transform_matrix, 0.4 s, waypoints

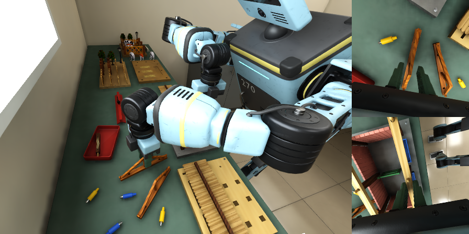R 371 24 916, 0 0 -100, -100 0 0, 13. L 623 139 844, 0 0 -100, -26 97 0, 30. Base. Camera 664 473 1281, -29 -73 -62, -94 32 7
right matrix: 0.002 -1.000 -0.003 0.371 -1.000 -0.002 -0.002 0.024 0.002 0.003 -1.000 0.916; gripper: 0.013
left matrix: -0.965 -0.261 0.003 0.623 -0.261 0.965 0.004 0.139 -0.004 0.003 -1.000 0.844; gripper: 0.030
base: 0.000 0.000 0.000

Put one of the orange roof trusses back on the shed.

right matrix: 0.000 -1.000 -0.002 0.371 -1.000 0.000 -0.001 0.024 0.001 0.002 -1.000 0.915; gripper: 0.030
left matrix: -0.967 -0.255 0.004 0.622 -0.255 0.967 0.000 0.138 -0.004 -0.001 -1.000 0.845; gripper: 0.000
